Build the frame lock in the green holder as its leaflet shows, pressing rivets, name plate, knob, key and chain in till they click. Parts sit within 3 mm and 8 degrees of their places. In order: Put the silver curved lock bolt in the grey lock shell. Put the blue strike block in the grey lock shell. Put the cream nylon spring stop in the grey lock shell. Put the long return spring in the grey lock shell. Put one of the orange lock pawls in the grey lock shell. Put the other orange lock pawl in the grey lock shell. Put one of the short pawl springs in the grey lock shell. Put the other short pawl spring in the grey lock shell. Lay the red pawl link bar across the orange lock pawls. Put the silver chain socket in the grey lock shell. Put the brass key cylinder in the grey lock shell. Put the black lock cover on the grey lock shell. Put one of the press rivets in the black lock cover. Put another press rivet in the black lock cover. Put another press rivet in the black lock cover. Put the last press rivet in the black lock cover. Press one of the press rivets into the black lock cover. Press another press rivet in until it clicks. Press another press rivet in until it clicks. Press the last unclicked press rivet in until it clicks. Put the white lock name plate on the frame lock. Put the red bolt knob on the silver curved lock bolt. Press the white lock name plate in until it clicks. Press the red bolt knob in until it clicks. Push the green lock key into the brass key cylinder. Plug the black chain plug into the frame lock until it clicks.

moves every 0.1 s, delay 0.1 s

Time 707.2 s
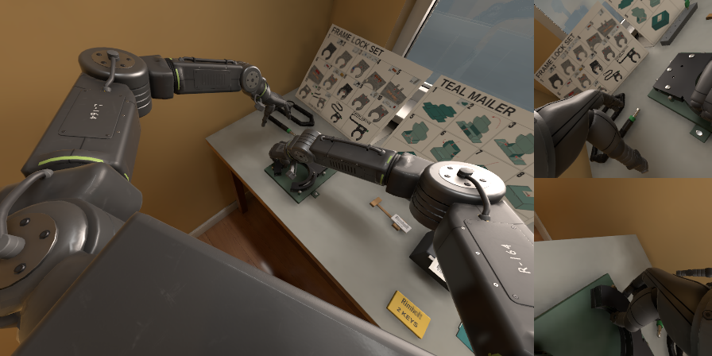C558 R514642355514597517419502558011t512522604i513554605m506538552r492534548l482534543e577572285 L511621388500600500410500456081t513511603i520411604m506410605r491467555l482467550e436553332

Rr499501499l500501499
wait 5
Rt502516495i503483494r500501500
Rt500504499i500496499r500501500
Rt500499500i500501500r500499500
Rt500499500i500501500r500499500
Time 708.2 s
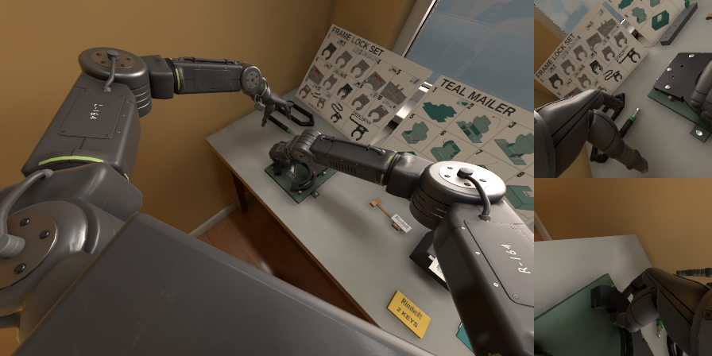C558 R514642355514597517419502558012t512521604i513554605m506538552r491536547l482535542e577572285 L511621388500600500410500456081t513511603i520411604m506410605r491467555l482467550e436553332

Rt500498500i500502500
Rt500498500i500502500
Rt500494500i500507500m500499502r500500502l500500501
Rt500494500i500508500m500499505l500499502
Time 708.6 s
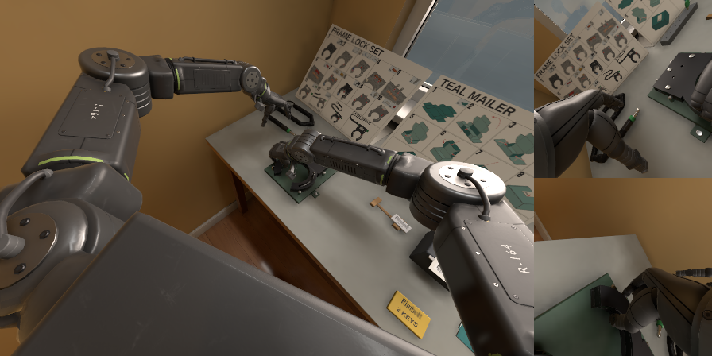C558 R514642355514597517419502558016t512518604i512557605m506538552r491535547l482535542e577572285 L511621388500600500410500456081t513511603i520411604m506410605r491467555l482467550e436553332

Rt500496500m500500506r500499505l501498505
Rm500500505r500499503l500499503
Rm500500505
Rr500500502l500500501
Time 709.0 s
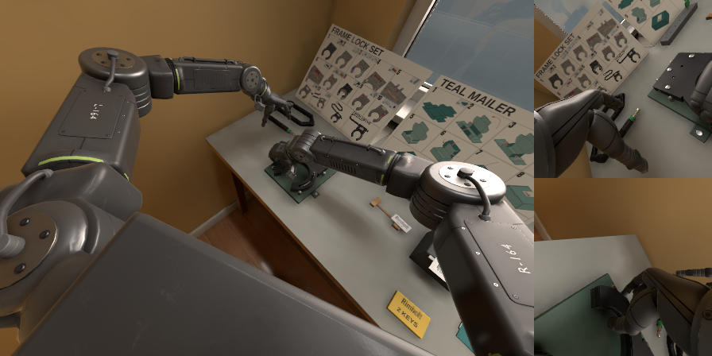C558 R514642355514597517419502558025t512513604i512565605m506537558r491534552l482533546e577572285 L511621387500600500410500456081t513511603i520411604m506410605r491467555l482467550e436553332

hold
Rm500500501l501500501
R500498499r500500502l501500501
R500495499l500500501
R500490499r500500502l500500501
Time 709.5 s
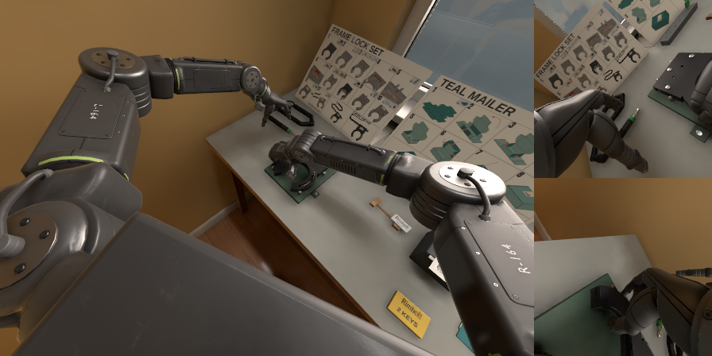C558 R514642355514597517419502558025t512513604i512565605m506537562r492534554l482533548e577572285 L511621387500600500410500456081t513511603i520411604m506410605r491467555l482467550e436553332

R501483499l500500501
R501479499l500500501
R500479499l500500501e503486502
R500483499
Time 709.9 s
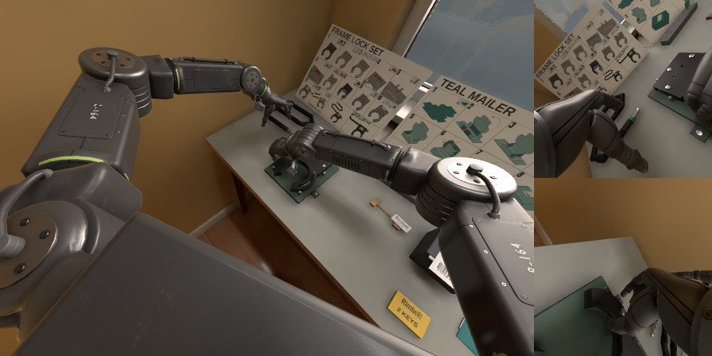C558 R514637355514597517419502558025t512513604i512565605m506537562r492534556l482533549e578570285 L511621387500600500410500456081t513511603i520411604m506410605r491467555l482467550e436553332

Rl501500501
hold
R500498498
hold
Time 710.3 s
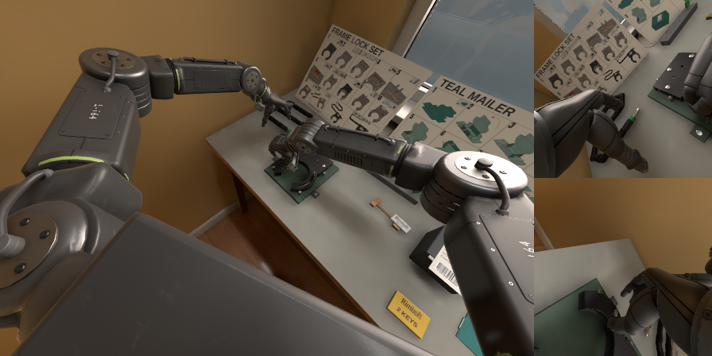C558 R514634355514597517419502558025t512513604i512565605m506537562r492534556l482533550e579567286 L511621388500600500410500456081t513511603i520411604m506410605r491467555l482467550e436553332

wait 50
R505497502
R511494506
R517490510
R519489511
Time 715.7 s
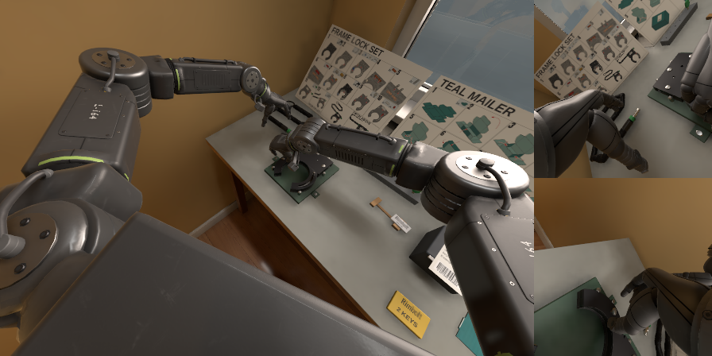C558 R515633356514597517419502558025t512513604i512565605m506537562r492534556l482533550e579567286 L511621388500600500410500456081t513511603i520411604m506410605r491467555l482467550e436553332

R514492508
R508495503
hold
hold
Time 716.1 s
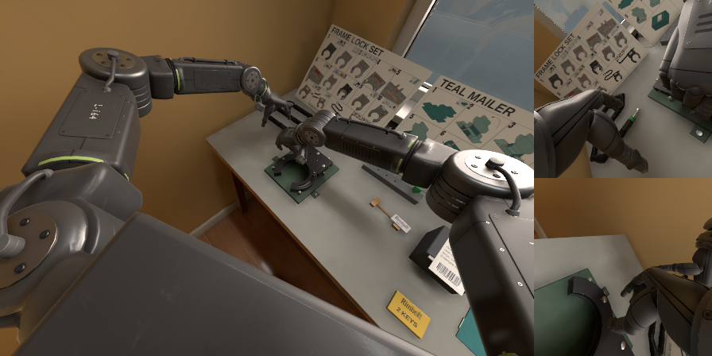C558 R520630359514598517418502558025t512513604i512565605m506537562r492534556l482533550e580566285 L510621387500600500410500456081t513511603i520411604m506410605r491467555l482467550e436553332

hold
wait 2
Rt511504501i500508500m499500504
Rt534522495i502523497m498506524r500500513l500499503
Rt544541483i506544486m497540543r498516537l498504522
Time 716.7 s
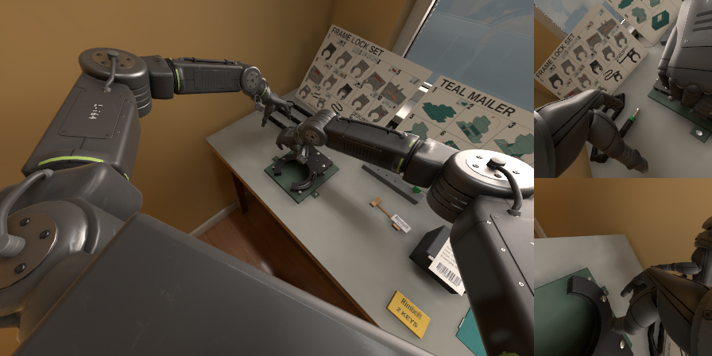C558 R520630359514597517419502558025t514514604i512566605m505537563r492534556l482533550e581566285 L510621387500600500410500456081t513511603i520411604m506410605r491467555l482467550e436553332

Rt534555468i508542481m498578529r494558542l491530537
Rt504556461i508531480m498581503r494585515l487562524
Rt489539472i505514488m502552484r496568493l487563503
Rt491516487i502506494l489539488
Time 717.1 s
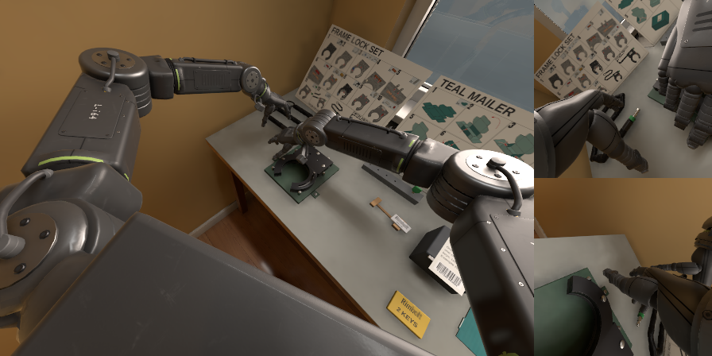C558 R520630359514597517419502558029t562568576i520613588m502606603r486585603l478560587e580566285 L510621387500600500410500456081t513511603i520411604m506410605r491467555l482467550e436553332

Rt497501501i498495506m501499500r500506494
Rt499488509i493470521m500471514r501485509l499498501
Rt491478512i492443524m500429504r503446512l504469511
Rt480468507i496432514m502422475r505422485l511440497
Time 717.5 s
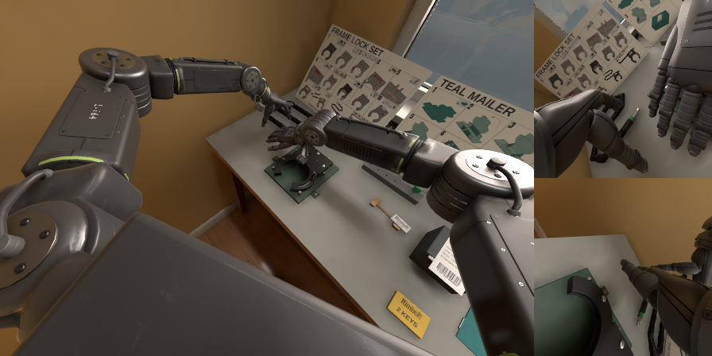C558 R520630359514597517419502558019t551582567i519611591m503615597r486613590l467598576e581566285 L510621387500600500410500456081t513511603i520411604m506410605r491467555l482467550e436553332

Rt471463496i499453503m503446458r505438462l512442476
Rt478474494m502481467r503471458l504465465
Rt486484494i499494499l504490477
Rm500499496l503499492
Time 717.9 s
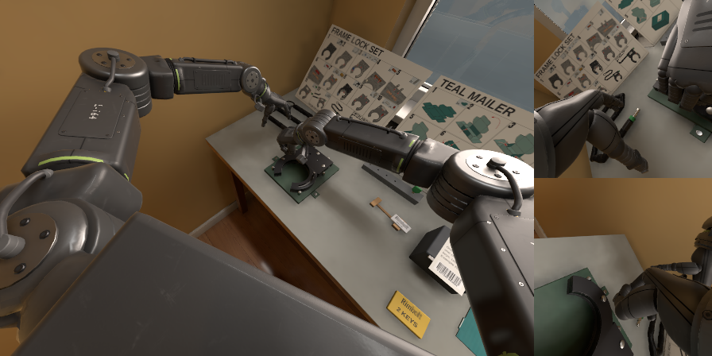C558 R520630359514597517419502558000t524544571i514547606m505537567r491535564l478533561e581566285 L510621387500600500410500456081t513511603i520411604m506410605r491467555l482467550e436553332

Ri500497499r500499497l501500496
R501499499t499498499i501495499m500500499
R504500501499501501500r500500499
R508500504499503503500
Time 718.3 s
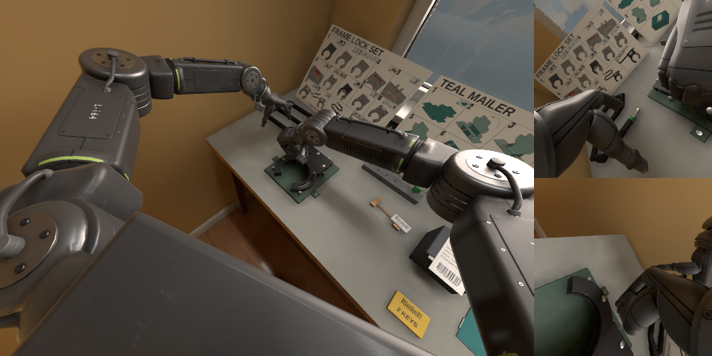C558 R520630359514597517419502558000t518538568i514542605m505536563r492534556l481532551e581566285 L510621387500600500410500456081t513511603i520411604m506410605r491467555l482467550e436553332

R513501507498505506500
R518501510497508508500
R524502514497510511500
R528501517497511512500
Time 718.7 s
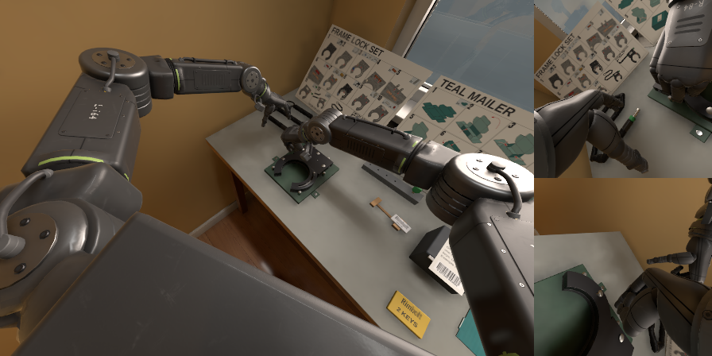C558 R523631362510599514421499562000t518537567i515540604m505537563r492534555l481532550e581568285 L511621387500600500410500456081t513511603i520411604m506410605r491467555l482467550e436553332

R528502516497511512500
R525503514498510511500
R519506511499508509500
R514508508499505507500
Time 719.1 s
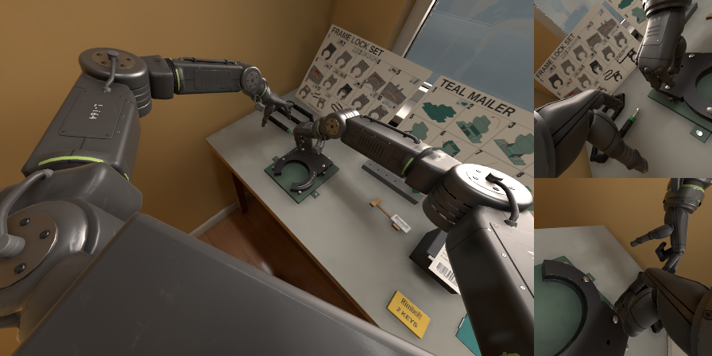C558 R532631367498600510430492571000t518537567i515540604m505537563r492534555l481532550e582572283 L510621387500600500410500456081t513511603i520411604m506410605r491467555l482467550e436553332

R508510504
R504509500
R502509498
R501508498501501500500
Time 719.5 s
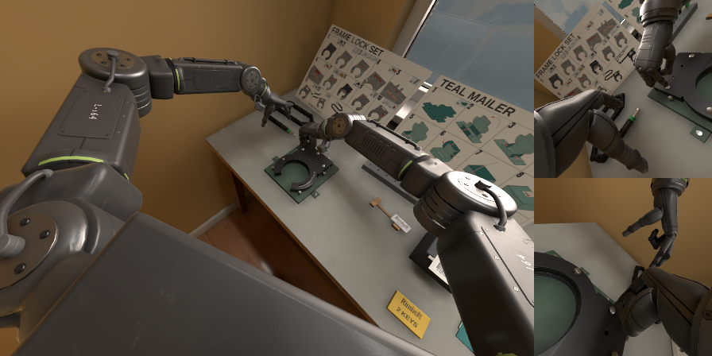C558 R535635370492599508434488574000t518537567i515540604m505537563r492534555l481532550e581576282 L510621387500600500410500456081t513511603i520411604m506410605r491467555l482467550e436553332

R501508498
R501508498
R501510497
R502513497
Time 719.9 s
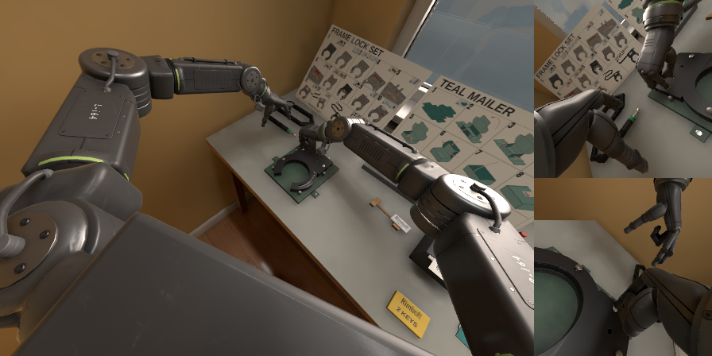C558 R535637370492599510435487575000t518537567i515539604m505537563r492534555l481532550e580577282 L510621387500600500410500456081t513511603i520411604m506410605r491467555l482467550e436553332

R502516497
R502518496
hold
hold
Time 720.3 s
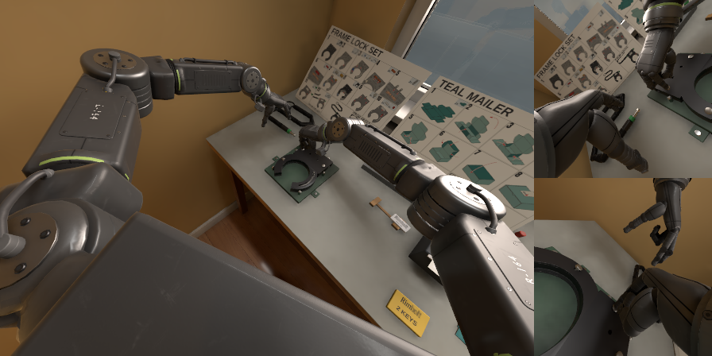C558 R532636369491599511435486575000t518537567i515539604m505537563r492534555l481532550e576577280 L507620385500600500410500456081t513511603i520411604m506410605r491467555l482467550e433552330

hold
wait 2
R502517496i499502501
R502513496
R502508497i499503501e500498501
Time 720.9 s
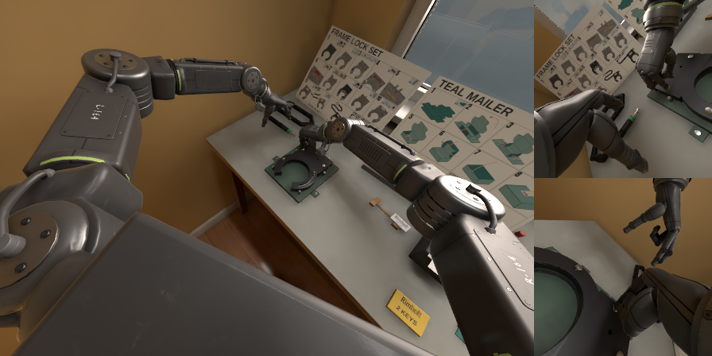C558 R532636369491599511435486575000t518537567i515539604m505537563r492534555l481532550e576577281 L507620386500600500410500456081t513511603i520411604m506410605r491467555l482467550e433553331

R502499497i499503501
R501490498i499503501
R501484498
R500481499
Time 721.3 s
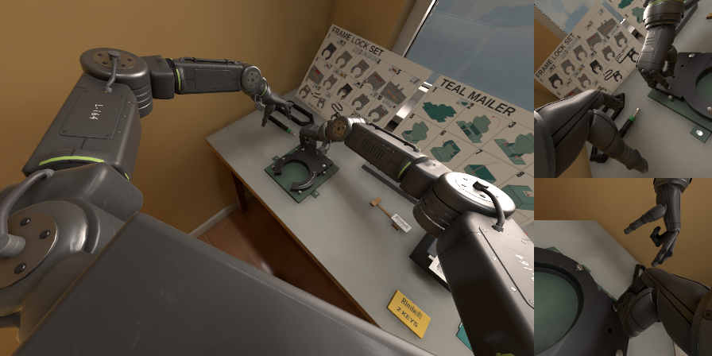C558 R536636370492599509435488575000t518537567i514541605m505537563r492534555l481532550e581576282 L511621388500600500410500456081t513511603i520411604m506410605r491467555l482467550e436553332

R499486497i500499500
Ri500498499
R500497498
hold
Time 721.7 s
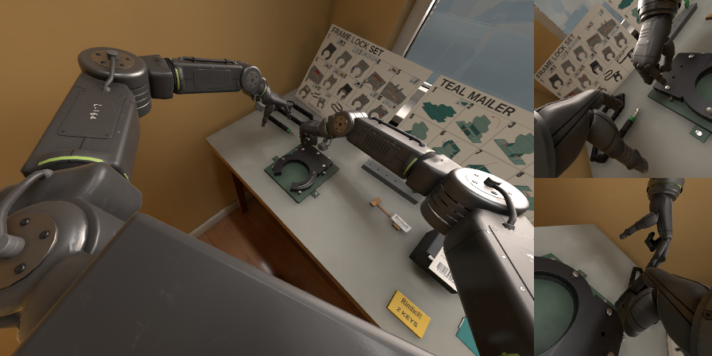C558 R535632370492599509435488575000t518537567i514540605m505537563r492534555l481532550e583574283 L510621388500600500410500456081t513511603i520411604m506410605r491467555l482467550e436553332

hold
hold
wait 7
R495498495
R490497492
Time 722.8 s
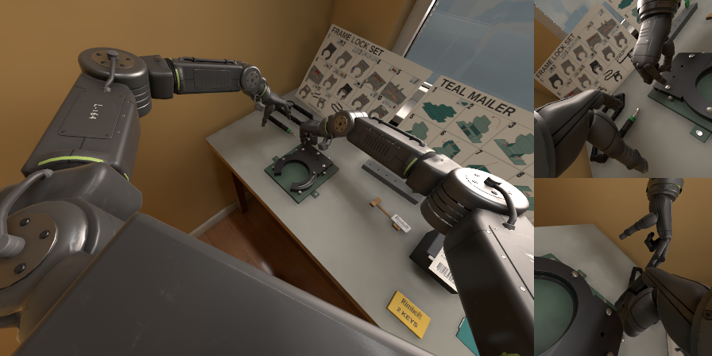C558 R535632370492599509435488575000t518537567i514540604m505537563r492534555l481532550e583574282 L510621387500600500410500456081t513511603i520411604m506410605r491467555l482467550e436553332

R484495488
R482495486
R486496489
hold
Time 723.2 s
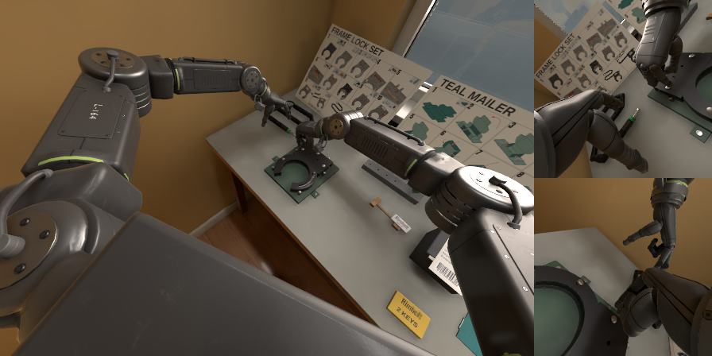C558 R531631367492599509435488575000t518537567i514540604m505537563r492534555l481532550e584572282 L510621387500600500410500456081t513511603i520411604m506410605r491467555l482467550e436553332

hold
hold
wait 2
Rt499501505i499506502
Rt498495523i498521504
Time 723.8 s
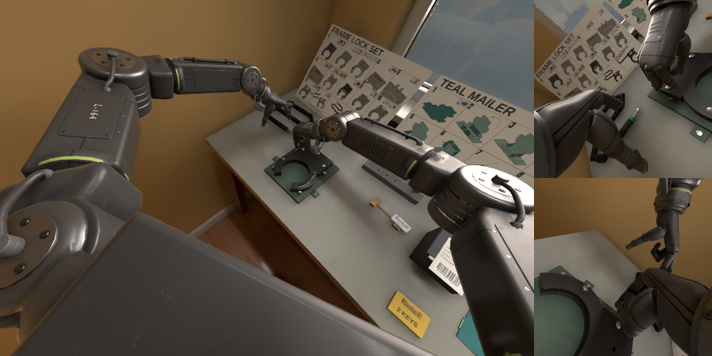C558 R529630366492599509435488575000t518537567i514540604m505537563r492534555l481532550e584572282 L510621387500600500410500456081t513511603i520411604m506410605r491467555l482467550e436553332

Rt496475535i498537502l501500500
Rt496459530i499540497
Rt497458514i500529495
Ri501515496
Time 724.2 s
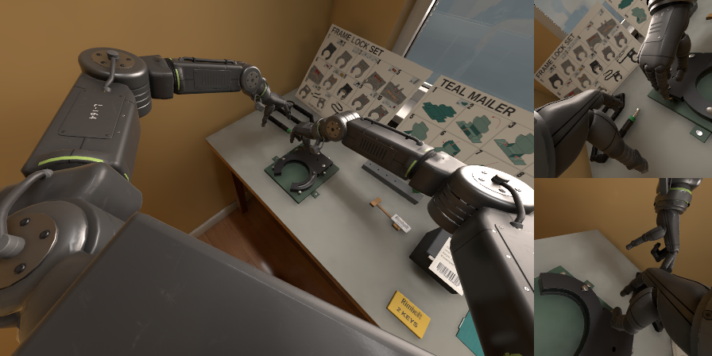C558 R529630366492599509435488575025t514517602i512574607m505537563r492534555l482532550e584572282 L510621387500600500410500456081t513511603i520411604m506410605r491467555l482467550e436553332

Rt500487499
Rt500495499i500502500
hold
R500498498500499500500t500509502i500490502
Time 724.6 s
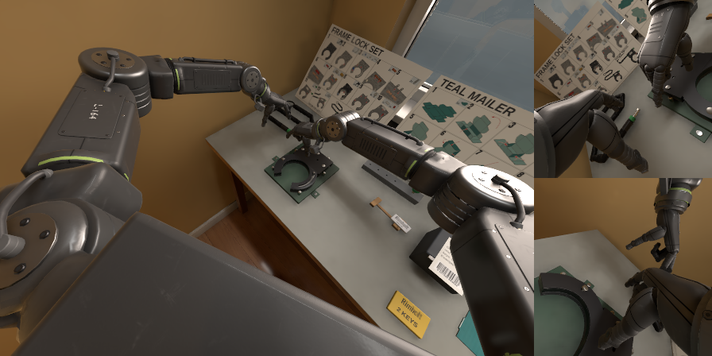C558 R529630366492599509435488575060t513490603i513589604m505537563r492534555l482532550e584572282 L510621387500600500410500456081t513511603i520411604m506410605r491467555l482467550e436553332

R498495497499496500500t500515502i500488502
R495492495498492500500t500516501i500489501
R490493492498487500500t500511500i500490500
R485496489497483500500t500509500i500489500
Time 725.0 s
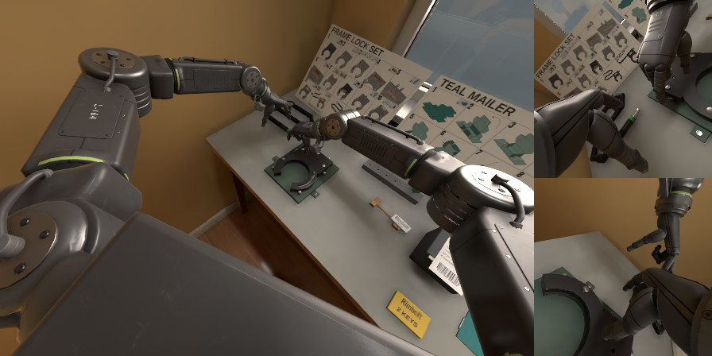C558 R528629365492599508432489572042t513502605i513578606m505537563r492534555l482532550e584572282 L510621387500600500410500456081t513511603i520411604m506410605r491467555l482467550e436553332

R481501487497480500500t500512500i500489500
R478504485496479500500t500512500i500489500
R479506486496479500500i500490500
R481507487496481500500t500502500i500494500
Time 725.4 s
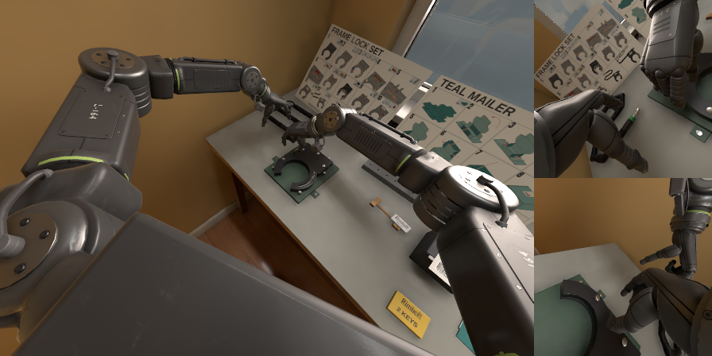C558 R522629362491600502418491557023t513515605i513565606m505537563r492534555l482532550e579574284 L510621388500600500410500456081t513511603i520411604m506410605r491467555l482467550e436553332

R486508490497484500500t500503500i500496500
R491509493498487499500t500512497i501487497m500500499r500500499l501501499
R495508495499490499500t500502500i500499500r500500501l501501500
R498506496499493499500r500500501
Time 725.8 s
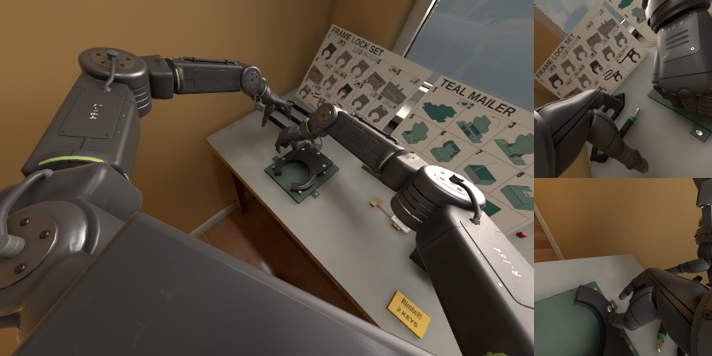C558 R517632359491600496408493539012t513522605i513556605m505537562r492534555l482532550e571576286 L511621387500600500410500456081t513511603i520411604m506410605r491467555l482467550e436553332

Rr500500501
Rt500498500m500500501
R500499498
hold
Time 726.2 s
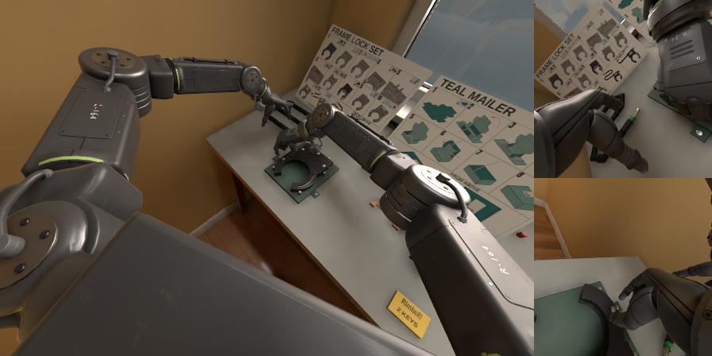C558 R516634358492600495406494534013t513521605i513558606m505537562r492534556l482533550e567577286 L511621387500600500410500456081t513511603i520411604m506410605r491467555l482467550e436553332

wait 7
R501501498
R501504498
R500506498
R500507498
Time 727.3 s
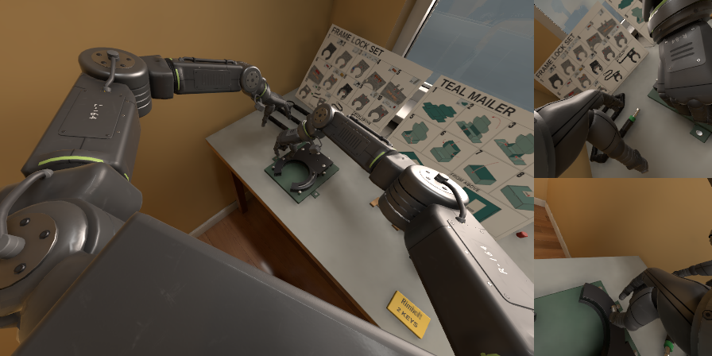C558 R516635358492600495406494534014t513521604i513558606m505537563r492534556l482533550e567577286 L511621387500600500410500456081t513511603i520411604m506410605r491467555l482467550e436553332

R500506498
hold
R500501498
hold
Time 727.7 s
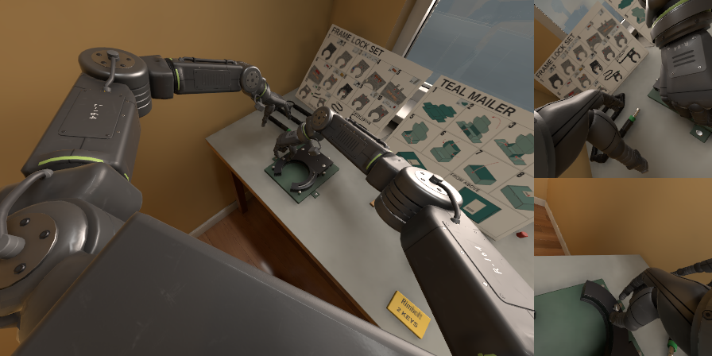C558 R516637358492600495406494534014t513521604i513558606m505537563r492534556l482533550e566578286 L511621387500600500410500456081t513511603i520411604m506410605r491467555l482467550e436553332

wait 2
Rt500503500i500497500
Rt500505500i500494500
Rt500505500
Rt500505500i500494500
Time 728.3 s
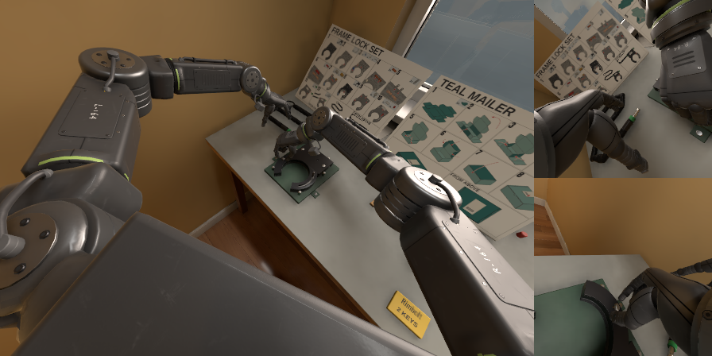C558 R516637358492600495406495534009t513524604i513554606m505537563r492534556l482533550e565578286 L511621387500600500410500456081t513511603i520411604m506410605r491467555l482467550e436553332

Rt499499500i500494500
Ri500494500
Ri501493500
Rt500501500
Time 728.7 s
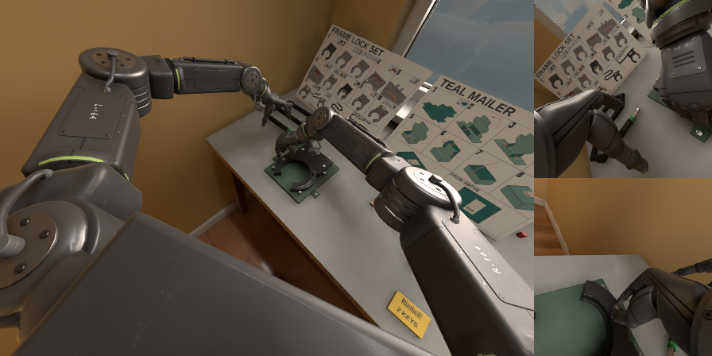C558 R516637358492600495406494534005t513525604i513548606m505537563r492534556l482533550e565578286 L511621387500600500410500456081t513511603i520411604m506410605r491467555l482467550e436553332

Rt501505499i501495498m500500498r500500498l500500499
Rm500500497l500500498
Rt501507499i501495498r500500497
Rt500506499m500500497l500500498
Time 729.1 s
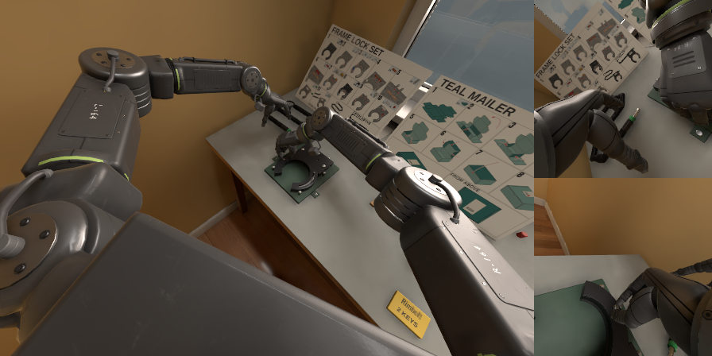C558 R516637358492600495406494534003t513526604i514545605m505537561r492534554l482533549e565578286 L511621387500600500410500456081t513511603i520411604m506410605r491467555l482467550e436553332

Rr500500498l500500498
Rm500500498r500501498
hold
hold
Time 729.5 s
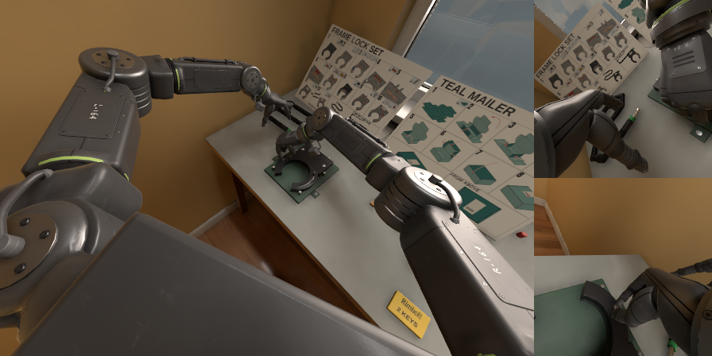C558 R516637358492600495406494534002t512527604i514545606m505537558r492534552l482533547e565578286 L511621387500600500410500456081t513511603i520411604m506410605r491467555l482467550e436553332

hold
hold
hold
hold
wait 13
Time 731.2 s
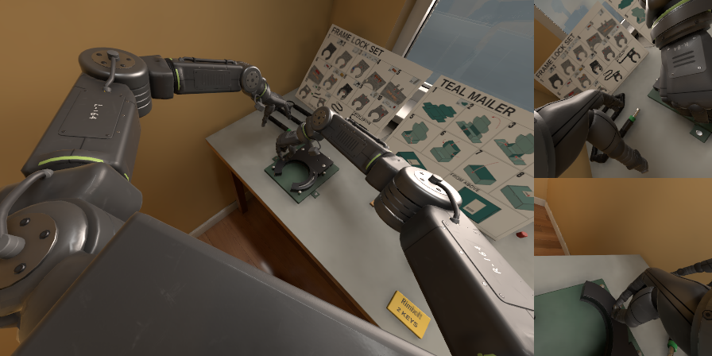C558 R516637358492600495406494534002t512527604i514545606m505537558r492535551l482533547e565578286 L511621387500600500410500456081t513511603i520411604m506410605r491467555l482467550e436553332

hold
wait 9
Rt502505499i500496499l500500499
hold
hold
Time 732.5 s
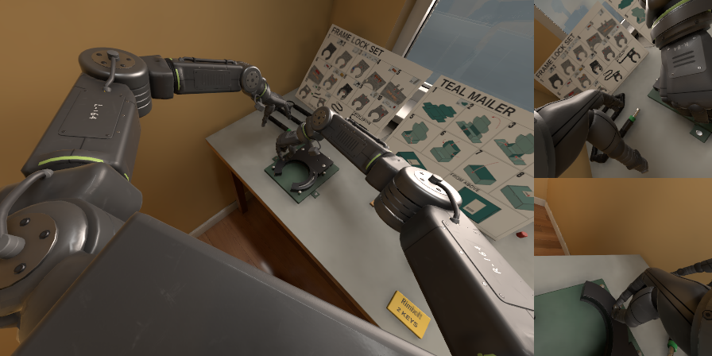C558 R516637358492600495406494534002t513527604i514546606m505537558r492535551l482533546e565578286 L511621387500600500410500456081t513511603i520411604m506410605r491467555l482467550e436553332

hold
hold
hold
hold
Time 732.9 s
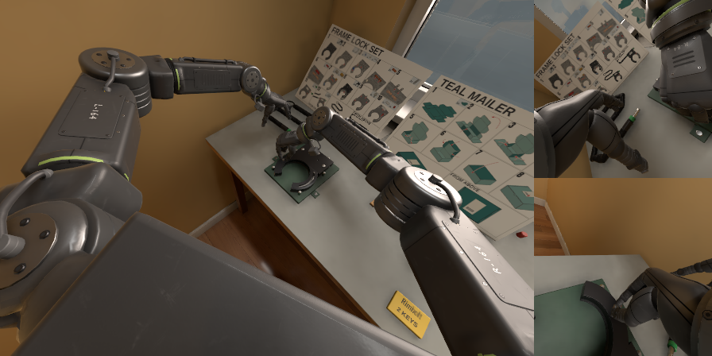C558 R516637358492600495406494534001t513527604i514546606m505537558r492535551l482533546e565578286 L511621388500600500410500456081t513511603i520411604m506410605r491467555l482467550e436553332

hold
Rt500504499i501494498
hold
R500499498501500500500
R500499497502500498500
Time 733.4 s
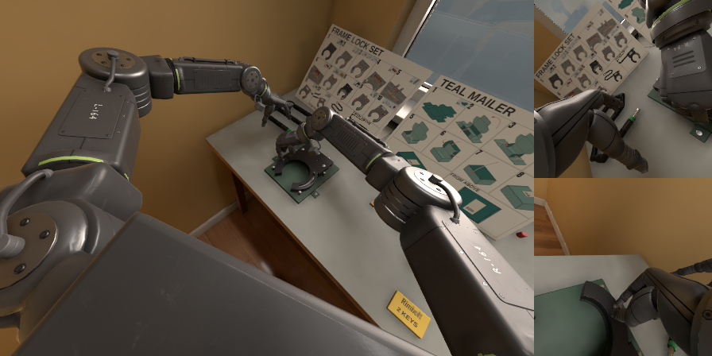C558 R516637358492600495406494534001t513527604i514545606m505537558r492535551l482533546e565578286 L511621388500600500410500456081t513511603i520411604m506410605r491467555l482467550e436553332

R500498497504500495500e507495500
R499498496507500493500
R499498496508500491500
R498498496509500490500
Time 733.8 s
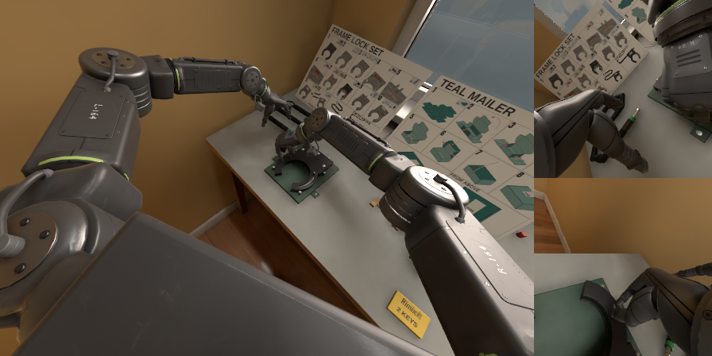C558 R516637358497600499406497534001t513527604i514544606m505537558r492535551l482533546e568577286 L511621388500600500410500456081t513511603i520411604m506410605r491467555l482467550e436553332

R498499496510500489500t499505499
R497499496510500489500t500504499
R498500496510500489500e505497500
R498500496509500490500e503501499
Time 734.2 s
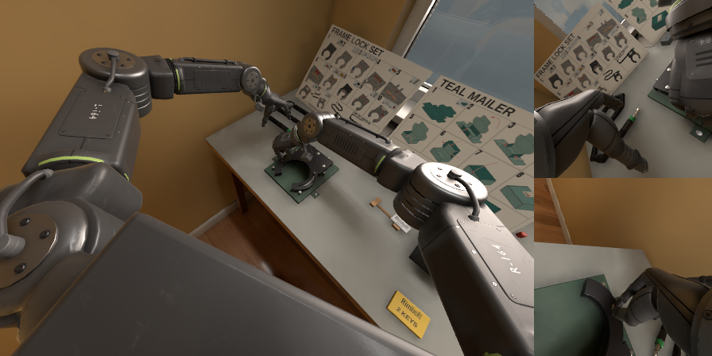C558 R516636358509599510406505534000t513529604i514542605m505537558r492535551l482533546e572574286 L511621387500600500410500456081t513511603i520411604m506410605r491467555l482467550e436553332

R498500496508500491500e501503499
R499500497506500493500e500503499
R499500498504500495500
R500500498
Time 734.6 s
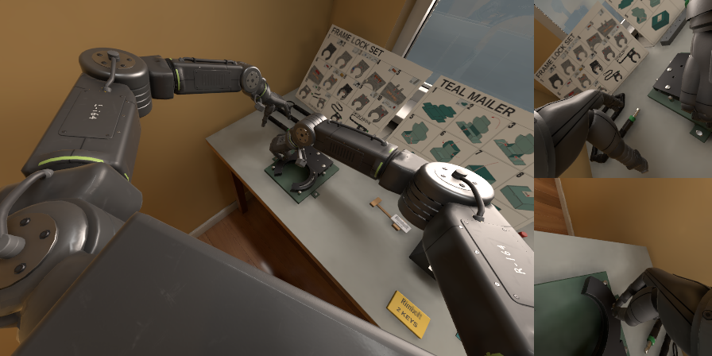C558 R515636357520596519407512535000t513530604i514542605m505537558r492535551l482533546e574574286 L511621388500600500410500456081t513511603i520411604m506410605r491467555l482467550e436553332

hold
hold
hold
hold
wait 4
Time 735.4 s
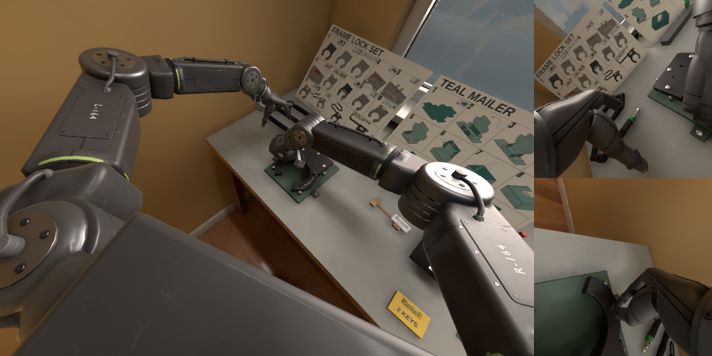C558 R515636357522595521407514535000t513530604i514542605m505537558r492535551l482533546e574574286 L511621388500600500410500456081t513511603i520411604m506410605r491467555l482467550e436553332

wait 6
R501498498
R501496498t500501500i500499500
R501492499500502502500t500499500i500501500
R501489499501504504500t500498500
R501488499501507507500t500493500i499510500m500500502r500500501l500500501
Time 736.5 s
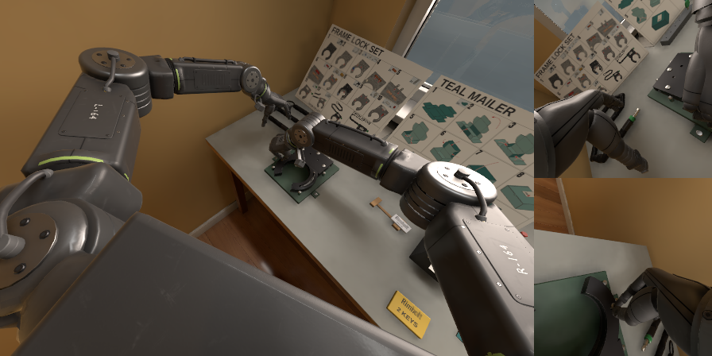C558 R515635357521596520408513536000t513530604i514542605m505537558r492535551l482533546e574573286 L511621387500600500410500456081t513511603i520411604m506410605r491467555l482467550e436553332

R501488499501509508500t500488501i499516501m500500503r500499502l500500502
R501490498501509509500t500488501i499516501m500500502r500499503
R501491498501509508500t500493500m500500502l500500502
R501493498501507506500t500498500i499505500m500500502r500500502
